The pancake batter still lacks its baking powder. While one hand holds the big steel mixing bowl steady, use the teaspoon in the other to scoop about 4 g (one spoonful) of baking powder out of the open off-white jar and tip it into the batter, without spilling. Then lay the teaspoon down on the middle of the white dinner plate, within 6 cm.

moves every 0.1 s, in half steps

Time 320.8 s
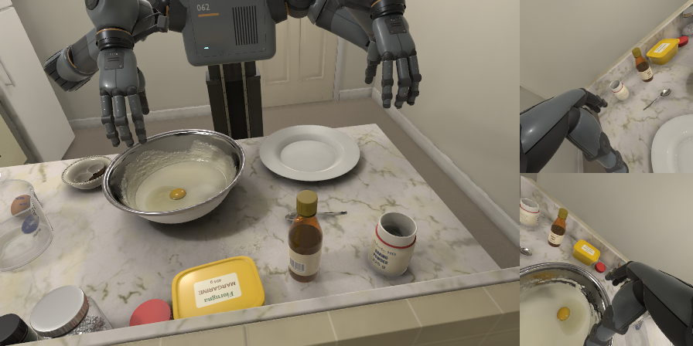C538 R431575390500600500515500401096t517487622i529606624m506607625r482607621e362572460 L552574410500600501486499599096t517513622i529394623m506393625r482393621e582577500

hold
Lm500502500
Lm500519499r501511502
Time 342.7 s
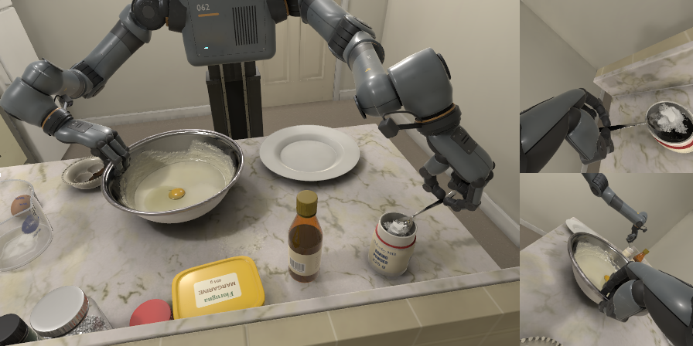C538 R404609403521598496596479483006t517540623i525562624m506564624r486566620e354590490 L569603355500599510427493568000t517466608i524449609m506455566r487459559e547562457

L504510518498482530500
L502510518498482532500
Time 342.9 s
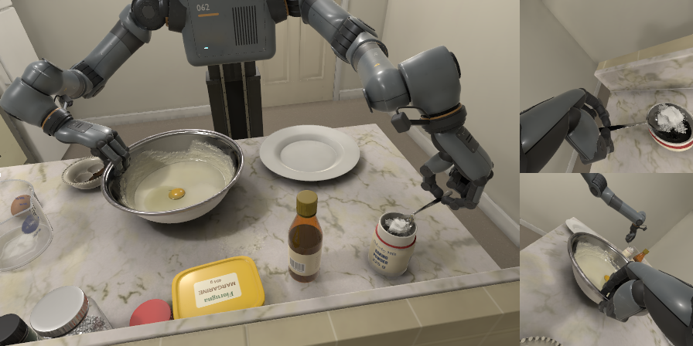C538 R404609403521598496596479483006t517540623i525562624m506564624r486566620e354590490 L569604357488599509423485562000t517466608i524449609m506455566r487459559e549563459

L500510518498482530500
L498506512498486524500
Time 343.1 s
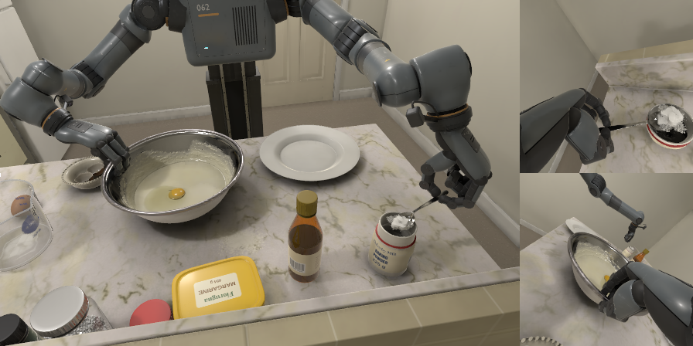C538 R404609403521598496596479483006t517540623i525562624m506564624r486566620e354590490 L569605359476597506421477557000t517466608i524449609m506455566r487459559e551564460

L498504508500490516500
L498500504500496508500
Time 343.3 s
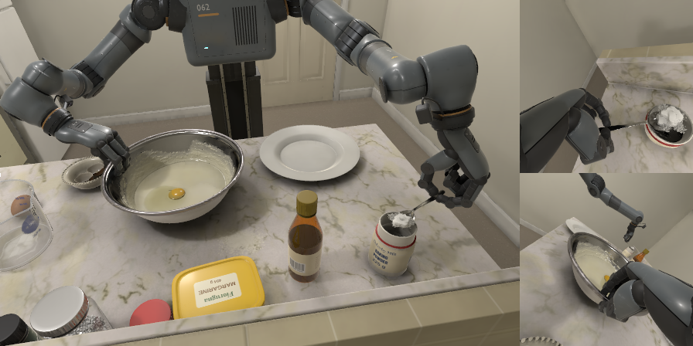C538 R404609403521598496596479483006t517540623i525562624m506564624r486566620e354590490 L568606360470595505421472554000t517466608i524449609m506455566r487459559e552565460

hold
hold
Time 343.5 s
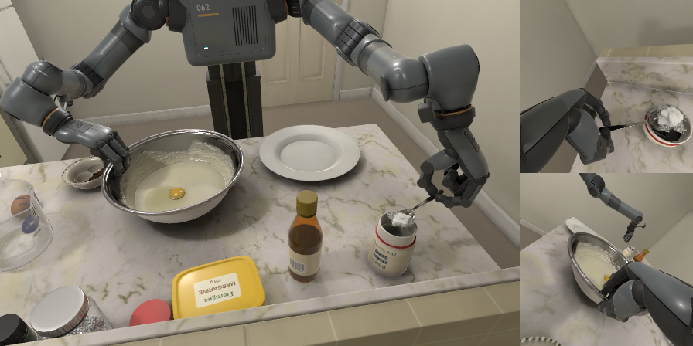C538 R404609403521598496596479483006t517540623i525562624m506564624r486566620e354590490 L568606360469595505421471553000t517466608i524449609m506455566r487459559e552565461

hold
hold
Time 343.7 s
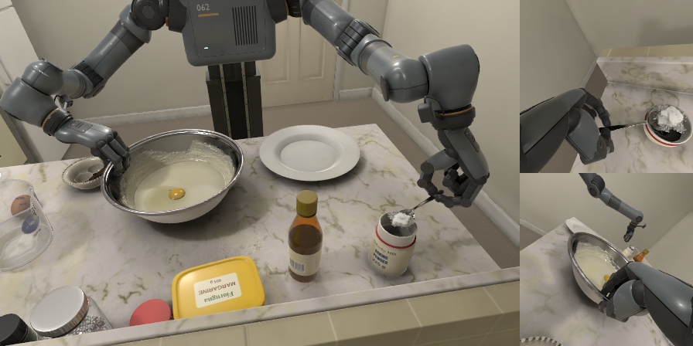C538 R404609403521598496596479483006t517540623i525562624m506564624r486566620e354590490 L568606360469595505421471553000t517466608i524449609m506455566r487459559e552565461

L500496506498504504500
L498490514498508508500
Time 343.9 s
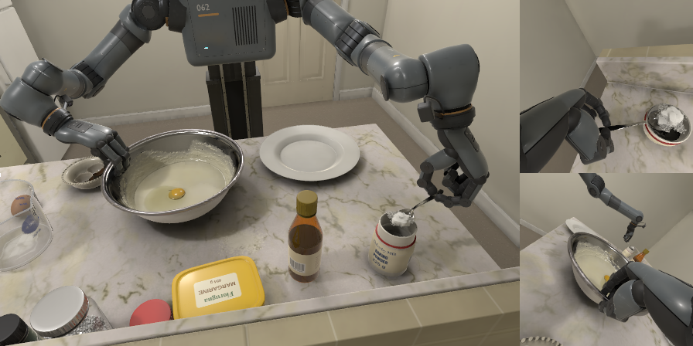C538 R404609403521598496596479483006t517540623i525562624m506564624r486566620e354590490 L568605360468595505422470555000t517466608i524449609m506455566r487459559e553566461

L494484524498512510500
L484480530498516510500
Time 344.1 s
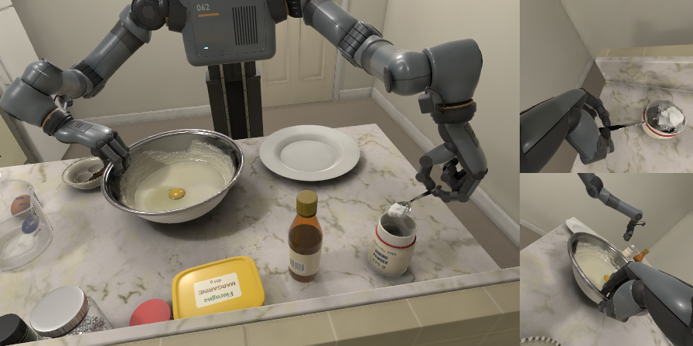C538 R404609403521598496596479483006t517540623i525562624m506564624r486566620e354590490 L567604362464593505425468558000t517466608i524449609m506455566r487459559e556568464

L472482534498522506500
L461486535500526502500e530522532
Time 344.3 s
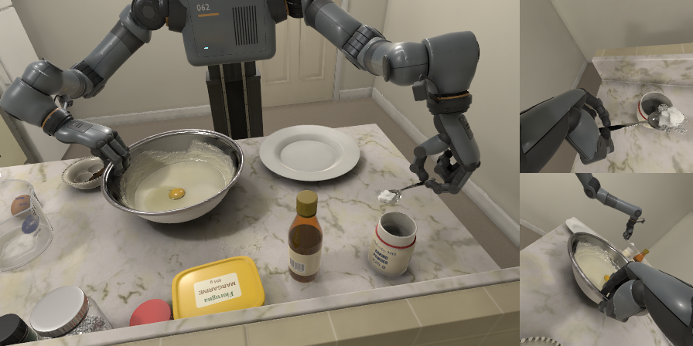C538 R404609403521598496596479483006t517540623i525562624m506564624r486566620e354590489 L564602366463593508431467564000t517466608i524449609m506455566r487459559e559571467

L455488537500526502500
L452488535502526502500
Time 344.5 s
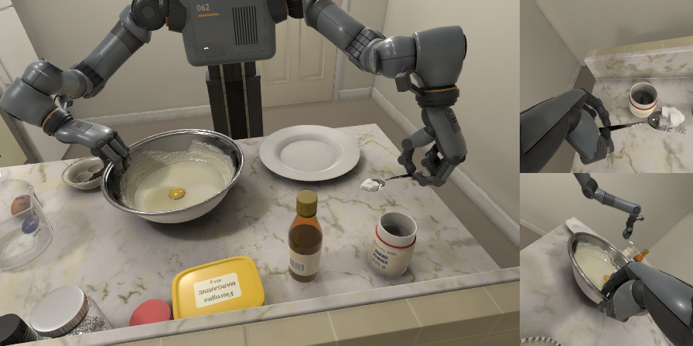C538 R404609403521598496596479483006t517540623i525562624m506564624r486566620e354590489 L559600371464592511438467571000t517466608i524449609m506455566r487459559e562573470

L450488531502526500500
L444490529500524500500
